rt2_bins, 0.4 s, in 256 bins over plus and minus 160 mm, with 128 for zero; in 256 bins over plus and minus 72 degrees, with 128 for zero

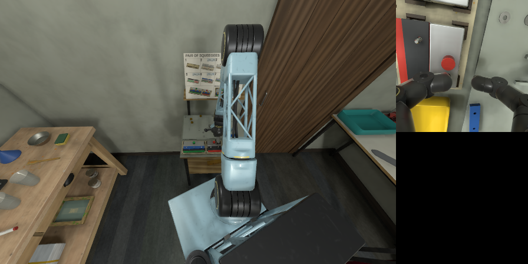R 524 -237 57, 7 -3 -100, 94 -32 8, 26, tips 0 -26 158, 30 125 157, 0 23 160, -30 124 157. Camera 8 170 936, 57 -27 -78, -43 -90 0

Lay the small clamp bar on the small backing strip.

0 124 47 124 131 134 132 212 128 128 128 128 128 128 128 128 128 128 128 128
